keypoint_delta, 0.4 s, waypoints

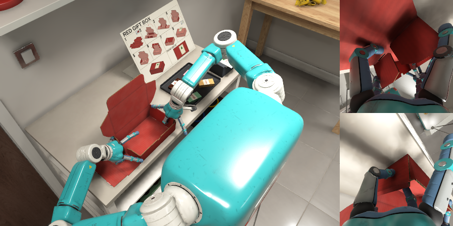R -27 978 777, -28 96 7, -60 -11 -79, 7, tips 0 -12 119, 98 0 106, 0 8 119, -96 0 109. L -190 980 627, 50 69 52, -72 -1 70, 126, tips 0 93 110, 42 0 120, 0 -75 123, -84 0 117. Base. Camera 1901, -1 76 64, 100 2 0

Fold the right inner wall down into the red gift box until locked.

R498509504506503487513504498t500519488i500500500m500514499r510500508 L499504500500502500500500500t500498501i517500500m499504502r500500500 B500500500
